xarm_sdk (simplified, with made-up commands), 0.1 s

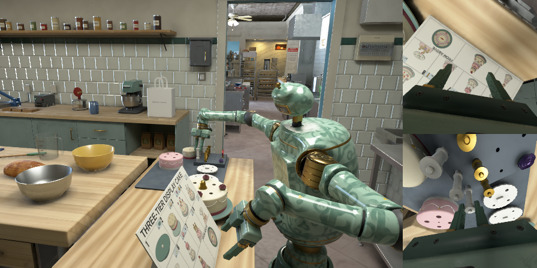R 504 -531 110, 16 34 -93, -91 42 0, 22. L 401 401 134, 51 -28 -81, -3 94 -34, 80. Base. Camera 473 1105 637, 1 -97 -26, -100 -1 1
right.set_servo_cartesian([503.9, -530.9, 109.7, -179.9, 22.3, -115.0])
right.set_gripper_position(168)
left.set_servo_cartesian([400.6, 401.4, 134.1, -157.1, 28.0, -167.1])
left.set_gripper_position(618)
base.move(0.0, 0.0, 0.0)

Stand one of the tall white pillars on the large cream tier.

right.set_servo_cartesian([504.3, -531.0, 114.2, -179.9, 22.2, -115.0])
right.set_gripper_position(0)
left.set_servo_cartesian([400.6, 401.3, 134.2, -157.1, 28.0, -167.1])
base.move(0.0, 0.1, 0.0)
